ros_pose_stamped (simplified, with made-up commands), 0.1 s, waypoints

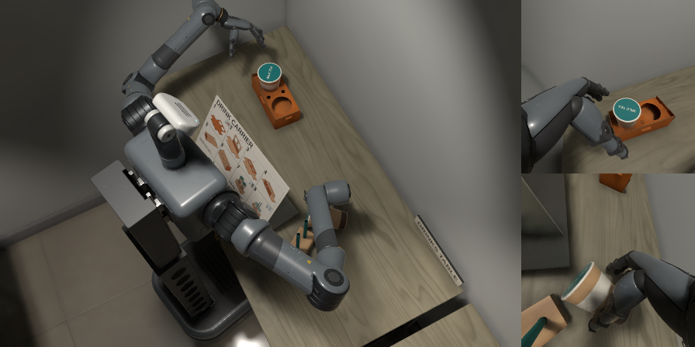R 396 -260 66, -28 -24 -93, 67 64 -37, 96, tips 17 -12 122, 29 103 125, 6 107 125, -18 107 121. L 551 339 228, -13 -45 -88, -97 23 3, 96, tips 17 13 122, 29 -106 123, 6 -107 124, -18 -107 121. Base. Camera -148 -685 1792, 24 35 -90, 77 -64 -4
right_pose: {position: {x: 0.3962, y: -0.2604, z: 0.0661}, orientation: {x: -0.389, y: -0.902, z: 0.167, w: 0.085}}
right_gripper: {position: 0.0960}
right_thumb: {thumb_x: 0.0167, thumb_y: -0.0124, thumb_z: 0.1220}
right_index: {index_x: 0.0287, index_y: 0.1027, index_z: 0.1246}
right_middle: {middle_x: 0.0056, middle_y: 0.1068, middle_z: 0.1248}
right_ring: {ring_x: -0.0180, ring_y: 0.1069, ring_z: 0.1213}
left_pose: {position: {x: 0.5506, y: 0.3390, z: 0.2277}, orientation: {x: 0.604, y: -0.760, z: 0.137, w: 0.198}}
left_gripper: {position: 0.0960}
left_thumb: {thumb_x: 0.0170, thumb_y: 0.0128, thumb_z: 0.1217}
left_index: {index_x: 0.0291, index_y: -0.1061, index_z: 0.1234}
left_middle: {middle_x: 0.0056, middle_y: -0.1070, middle_z: 0.1240}
left_ring: {ring_x: -0.0180, ring_y: -0.1070, ring_z: 0.1211}
base: {forward: 0.0000, left: 0.0000, turn_left: 0.000}

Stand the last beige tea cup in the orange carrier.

right_pose: {position: {x: 0.3855, y: -0.2602, z: 0.0459}, orientation: {x: -0.388, y: -0.903, z: 0.164, w: 0.086}}
right_thumb: {thumb_x: 0.0167, thumb_y: -0.0128, thumb_z: 0.1222}
right_index: {index_x: 0.0294, index_y: 0.1058, index_z: 0.1234}
right_middle: {middle_x: 0.0056, middle_y: 0.1067, middle_z: 0.1249}
right_ring: {ring_x: -0.0182, ring_y: 0.1071, ring_z: 0.1212}
left_pose: {position: {x: 0.5330, y: 0.3595, z: 0.2314}, orientation: {x: 0.653, y: -0.743, z: 0.093, w: 0.112}}
left_thumb: {thumb_x: 0.0170, thumb_y: 0.0129, thumb_z: 0.1217}
left_index: {index_x: 0.0291, index_y: -0.1047, index_z: 0.1235}
left_middle: {middle_x: 0.0056, middle_y: -0.1071, middle_z: 0.1240}
left_ring: {ring_x: -0.0175, ring_y: -0.1072, ring_z: 0.1211}
